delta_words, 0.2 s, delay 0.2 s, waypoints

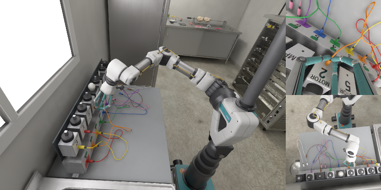R -201 611 624, -37 93 -2, 2 -1 -100, 3, tips 0 -16 198, 1 -2 199, 0 6 200. Base. Camera 781, 6 61 79, 100 -9 0

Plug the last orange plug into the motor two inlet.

R right 2 down 1 tipaway 0 open 6t500504498i495499497m505491495 B500500500
